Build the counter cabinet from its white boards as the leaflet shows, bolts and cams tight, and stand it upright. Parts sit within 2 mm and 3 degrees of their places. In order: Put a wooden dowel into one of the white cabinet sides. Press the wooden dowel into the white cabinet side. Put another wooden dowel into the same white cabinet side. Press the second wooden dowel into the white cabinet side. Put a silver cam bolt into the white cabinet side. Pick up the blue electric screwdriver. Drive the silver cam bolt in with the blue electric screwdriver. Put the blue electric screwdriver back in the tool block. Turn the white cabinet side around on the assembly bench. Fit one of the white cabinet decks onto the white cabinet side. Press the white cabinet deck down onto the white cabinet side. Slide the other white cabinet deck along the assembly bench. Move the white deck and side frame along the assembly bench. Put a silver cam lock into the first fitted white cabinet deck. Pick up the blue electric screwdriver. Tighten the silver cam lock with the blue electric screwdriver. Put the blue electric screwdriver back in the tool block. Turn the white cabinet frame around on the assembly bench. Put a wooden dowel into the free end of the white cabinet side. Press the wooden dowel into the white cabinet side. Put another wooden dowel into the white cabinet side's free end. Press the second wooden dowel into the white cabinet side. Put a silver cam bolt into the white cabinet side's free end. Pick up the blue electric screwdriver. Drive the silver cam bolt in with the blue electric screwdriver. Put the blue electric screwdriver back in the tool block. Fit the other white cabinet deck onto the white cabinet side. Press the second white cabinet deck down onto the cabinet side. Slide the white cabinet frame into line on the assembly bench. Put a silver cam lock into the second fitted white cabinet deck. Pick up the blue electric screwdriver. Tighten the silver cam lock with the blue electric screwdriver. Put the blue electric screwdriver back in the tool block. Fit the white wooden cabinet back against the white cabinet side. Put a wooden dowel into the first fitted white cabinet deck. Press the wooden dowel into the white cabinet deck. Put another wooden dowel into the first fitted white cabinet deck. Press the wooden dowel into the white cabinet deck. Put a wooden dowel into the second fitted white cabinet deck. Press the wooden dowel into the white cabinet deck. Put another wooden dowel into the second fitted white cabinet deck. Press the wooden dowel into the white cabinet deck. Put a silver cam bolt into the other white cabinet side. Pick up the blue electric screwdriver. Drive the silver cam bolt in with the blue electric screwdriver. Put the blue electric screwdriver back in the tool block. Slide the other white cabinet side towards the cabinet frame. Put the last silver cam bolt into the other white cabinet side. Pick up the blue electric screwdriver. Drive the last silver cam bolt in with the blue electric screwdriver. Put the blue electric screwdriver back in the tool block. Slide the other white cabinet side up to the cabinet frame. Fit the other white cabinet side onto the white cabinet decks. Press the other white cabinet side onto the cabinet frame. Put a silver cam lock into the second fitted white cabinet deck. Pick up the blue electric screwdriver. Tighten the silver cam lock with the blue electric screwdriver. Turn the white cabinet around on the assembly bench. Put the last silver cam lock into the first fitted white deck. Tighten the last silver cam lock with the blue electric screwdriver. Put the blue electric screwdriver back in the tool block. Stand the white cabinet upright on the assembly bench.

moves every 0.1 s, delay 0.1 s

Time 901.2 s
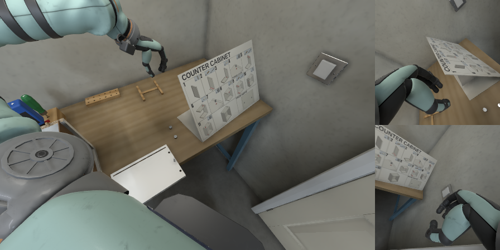C553 R600545302500600500507500600010t514524590i515555591m505537562e617502207 L475564359500600500430500428025t513479604i518442605m504442605e392522310 E529550

hold
L499499498
hold
B495496504
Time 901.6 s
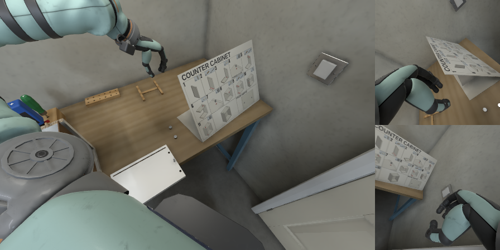C553 R600545302500600500507500600010t514524590i515555591m505537562e617502207 L475565359500600500430500428025t513479604i518442605m504442605e392522310 E529550

B487490511
B477483518
B469477525
B461471532
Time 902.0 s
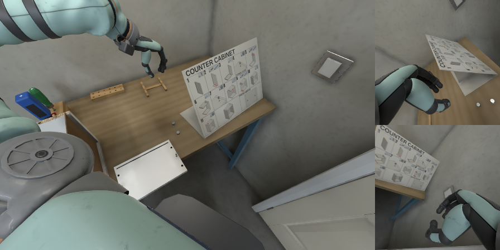C553 R600545301500600499507501600010t514524590i515555591m505537562e617502203 L475565358500600499431499428025t513479604i518442605m504442605e392522307 E529550

B456466537
B452463540
B449461542
B448460543
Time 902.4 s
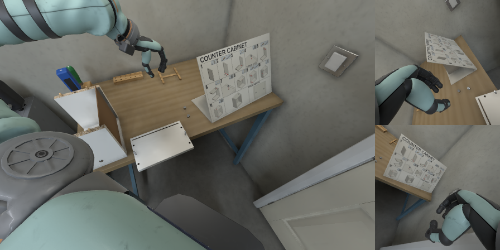C553 R600545302500600500507500600010t514524590i515555591m505537562e617502207 L475565359500600500430500428025t513479604i518442605m504442605e392522310 E529550

B450461542
B453463540
B456466536
B462471531
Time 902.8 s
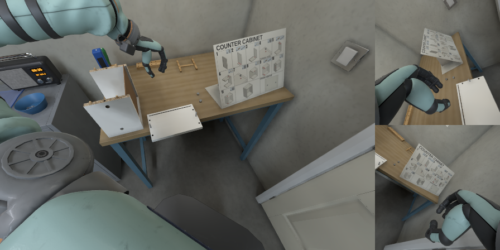C553 R600545302500600500507500600010t514524590i515555591m505537562e617502208 L475564359500600500430500428025t513479604i518442605m504442605e392523311 E529550

B470477525
B478484518
B488491510
hold
